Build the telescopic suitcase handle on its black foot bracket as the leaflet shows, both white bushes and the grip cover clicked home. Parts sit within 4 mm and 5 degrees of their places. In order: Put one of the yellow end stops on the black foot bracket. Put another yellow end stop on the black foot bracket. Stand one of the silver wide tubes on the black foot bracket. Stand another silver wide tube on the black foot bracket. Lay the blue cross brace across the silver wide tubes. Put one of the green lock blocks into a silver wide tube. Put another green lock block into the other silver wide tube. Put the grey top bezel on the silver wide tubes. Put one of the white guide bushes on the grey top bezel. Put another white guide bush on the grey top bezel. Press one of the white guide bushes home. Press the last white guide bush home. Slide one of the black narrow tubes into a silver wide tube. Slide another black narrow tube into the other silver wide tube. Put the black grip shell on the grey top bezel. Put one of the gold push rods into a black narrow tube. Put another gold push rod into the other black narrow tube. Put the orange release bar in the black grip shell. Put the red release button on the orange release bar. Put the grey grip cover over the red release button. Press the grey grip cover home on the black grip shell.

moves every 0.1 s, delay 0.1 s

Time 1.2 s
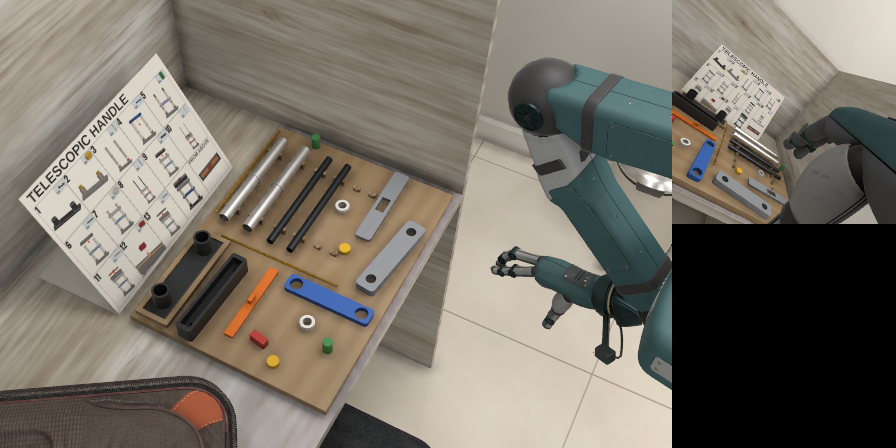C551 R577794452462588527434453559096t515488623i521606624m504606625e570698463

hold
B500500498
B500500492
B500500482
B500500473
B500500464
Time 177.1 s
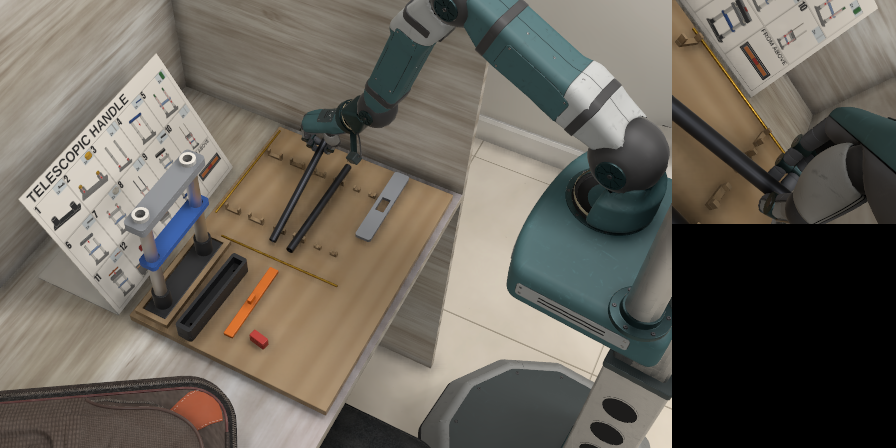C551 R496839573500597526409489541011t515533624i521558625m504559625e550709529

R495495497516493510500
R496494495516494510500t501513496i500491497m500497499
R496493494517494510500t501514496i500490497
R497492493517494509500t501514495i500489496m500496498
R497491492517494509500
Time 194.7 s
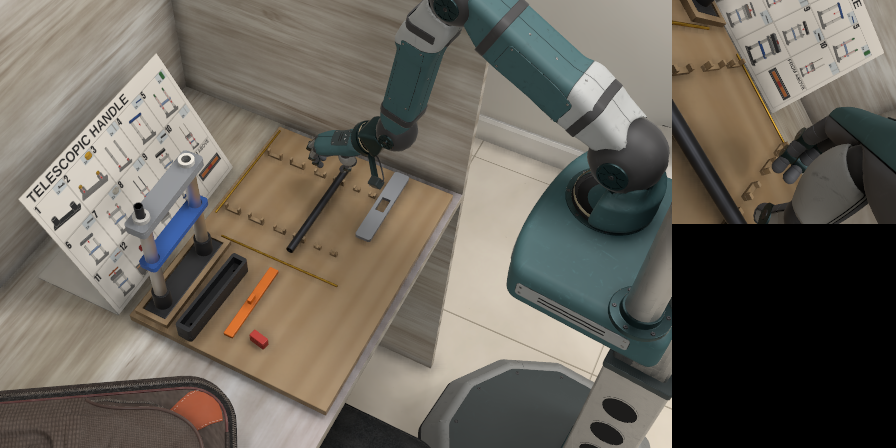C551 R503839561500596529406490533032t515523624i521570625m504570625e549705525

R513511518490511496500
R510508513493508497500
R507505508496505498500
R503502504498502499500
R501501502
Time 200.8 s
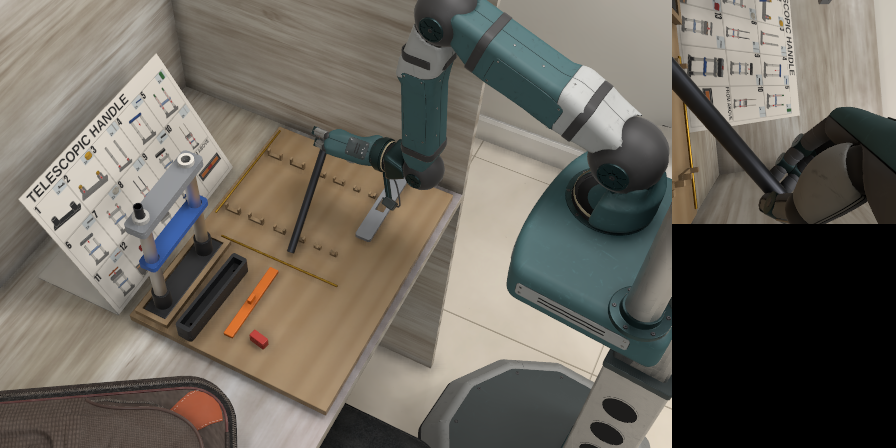C551 R499822561464555576413452494011t515533624i520558625m504558625e545716526

R490475481519493500500t500515495
R490476480518494499500
R489476478518493497500
R488476476518493496500
R488476474519493496500
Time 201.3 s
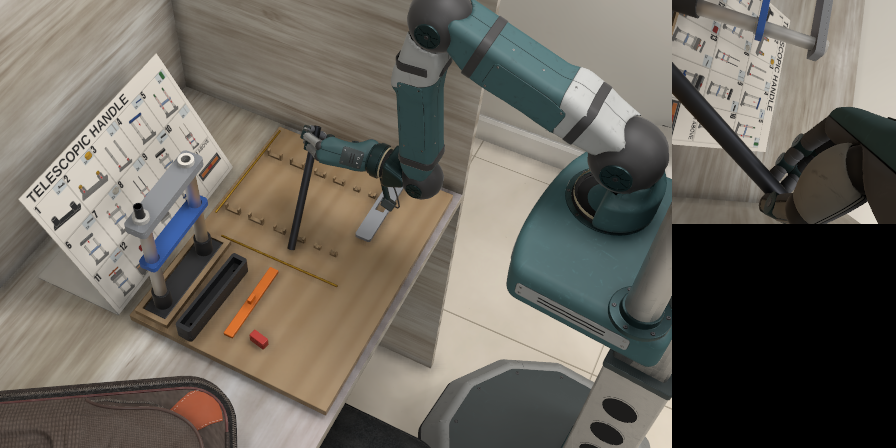C551 R493808552456530585414461469011t515533624i520558625m504558625e541713519

R489477473519494496500
R490477472518494497500
R491477471518494497500
R492478470519494497500
R493479469519494497500
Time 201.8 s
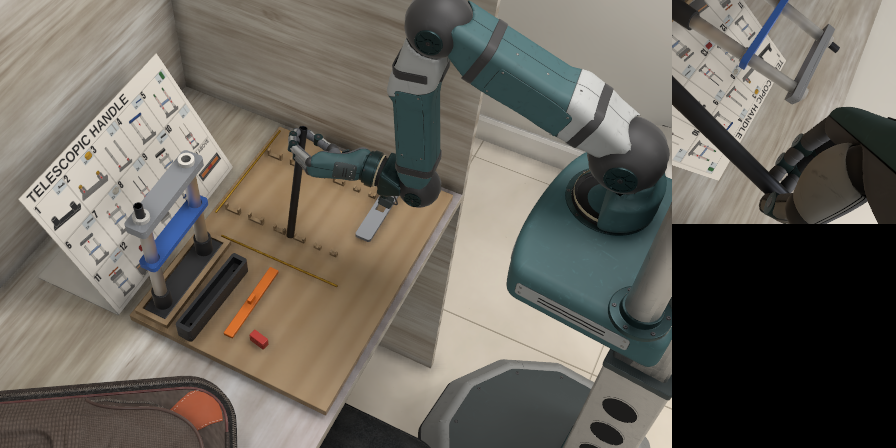C551 R488797539449507585416478451011t515533624i520558625m504558625e539707509

R493480470518495497500
R490479472516495497500
R484476478512495496500
R476471485508496495500
R467464492505497494500
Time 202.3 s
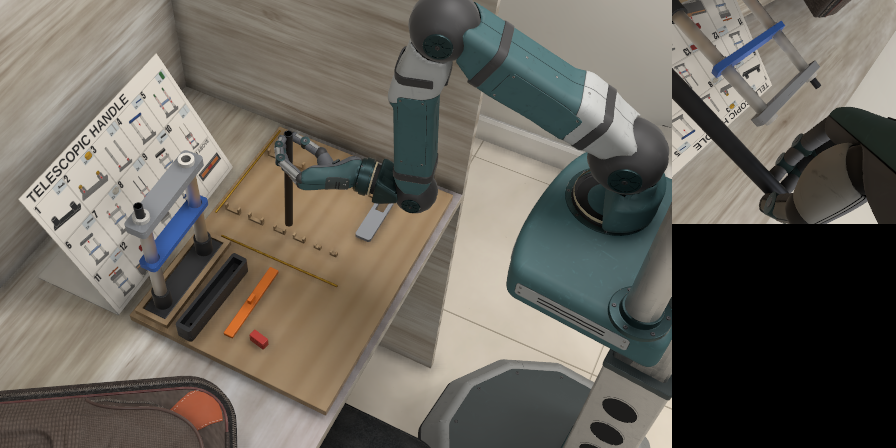C551 R482784524440486579420501440011t515533624i520558625m504558625e540699500

R462461496502497493500
R459458498499498492500
R458458498497498492500
R458457498496498491500i500493498
R458457497496498491500
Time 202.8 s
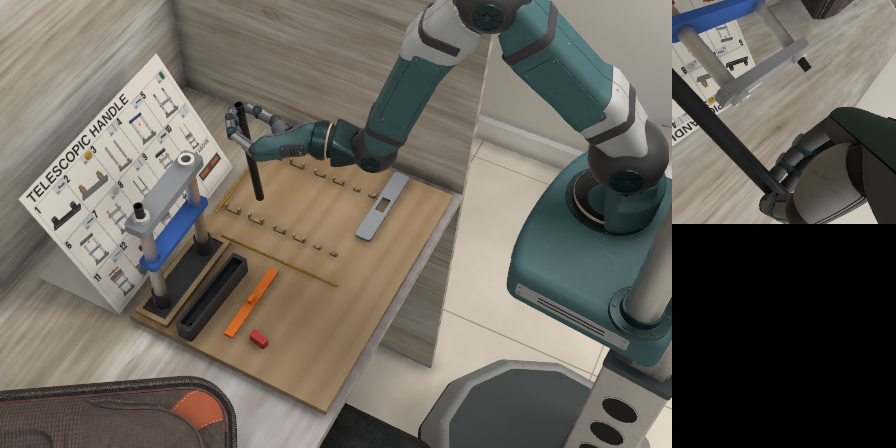C551 R461764523436493576424511436011t515533624i520558625m504558625e553682493

R458457497496498491500
R458458497496498491500
R458458497496498491500
R458458496497498491500
R458460496498498492500
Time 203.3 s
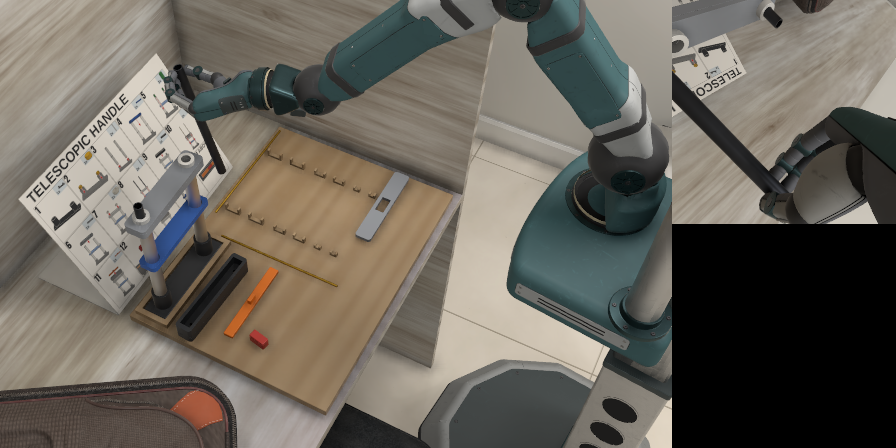C551 R442745523434506575427518434011t515533624i521559625m504558625e562674489

R460462496498498493500
R466471497498499494500
R473482497498499495500
R483494498499499496500
R491502498500499497500
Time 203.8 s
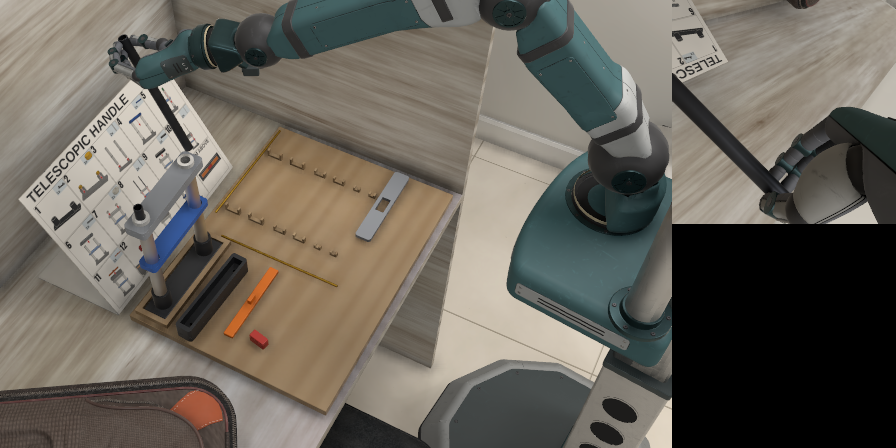C551 R422728522434518573432524431011t515533624i521559625m504558625e558677489

R497505499
R499503499
R500501500499500500500
hold
R500500500500500500500
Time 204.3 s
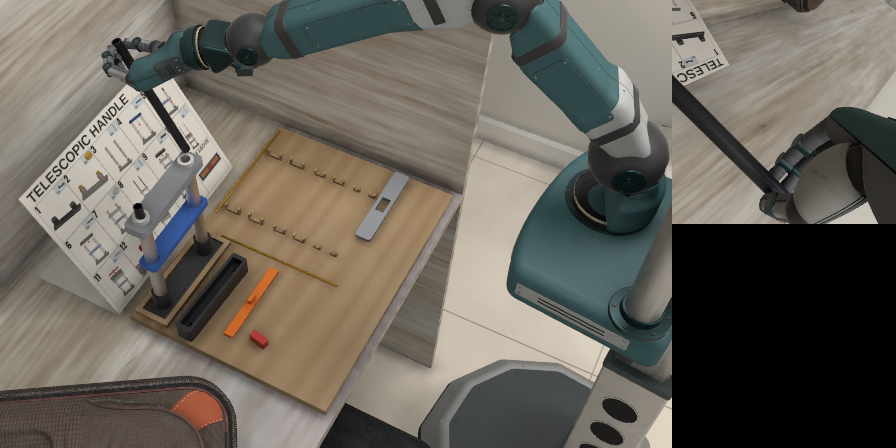C551 R421730521434519572432526431011t515533624i521559625m504558625e556678489

hold
hold
hold
hold
hold
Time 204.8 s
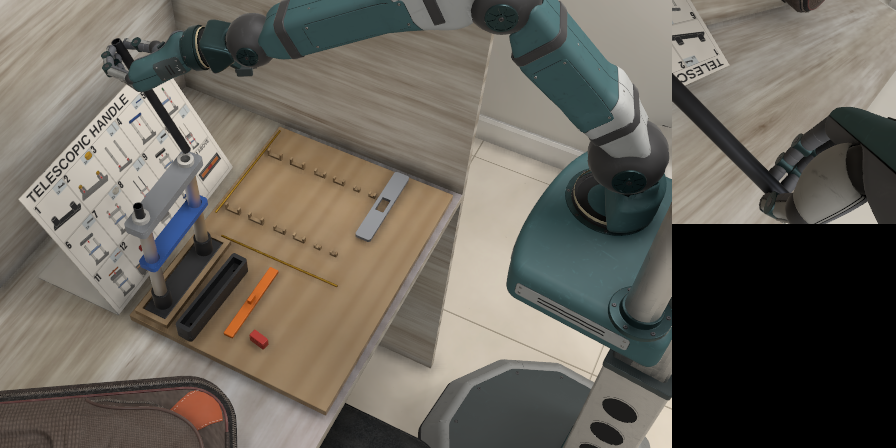C551 R421730521434519572432526431011t515533624i521559625m504558625e556678489

hold
hold
hold
R501500499
R502501498
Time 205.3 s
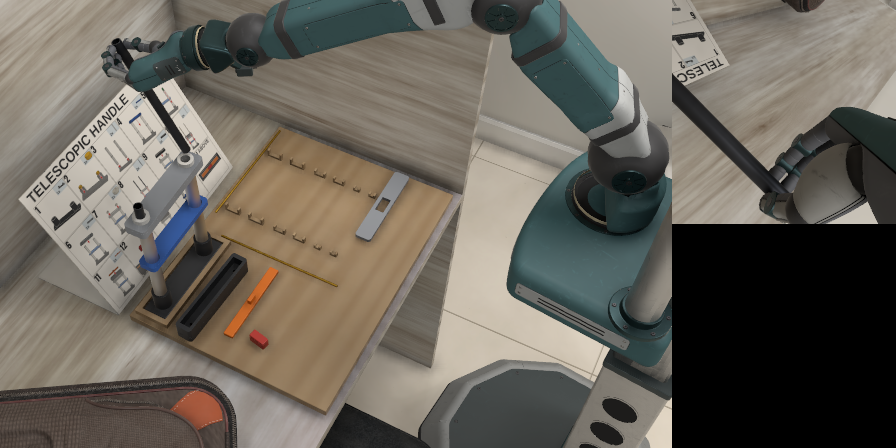C551 R421730521434519572432526431011t515533624i521559625m504558625e556678489

R503501496
R504502495500499500500
R503503495
R502504496
R498504498
